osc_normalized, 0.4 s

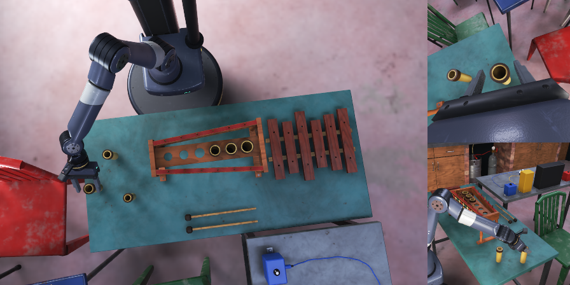R 575 -320 113, 72 -8 -69, -12 -99 -1, 66. Base. Camera 587 160 1306, -11 2 -99, 13 99 0

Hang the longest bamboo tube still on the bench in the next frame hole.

[0.002, 0.000, -0.003, -0.013, 0.003, 0.000, 0.52, 0.000, 0.000, 0.000]
